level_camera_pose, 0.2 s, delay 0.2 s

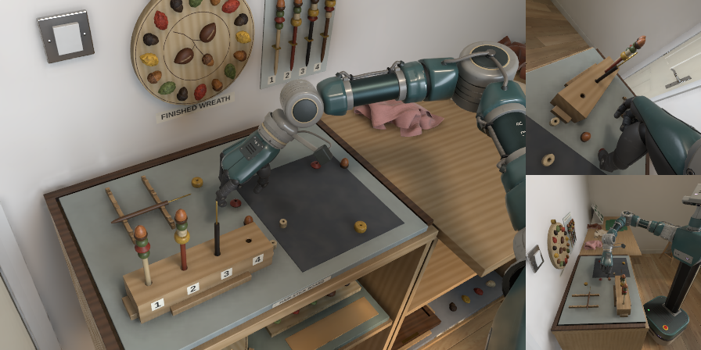R -8 692 703, -13 98 13, -82 -3 -57, 43, tips 15 6 122, 15 85 120, 6 43 74, -10 40 66, -21 39 60. Base. Camera 785, 3 67 74, 100 -5 0
R498673426487598513418497443043t500500500i500500500m500500500r500500500l500500500 B500500500

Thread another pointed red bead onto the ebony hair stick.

R497679435496600505416499446023t501513485i502489488
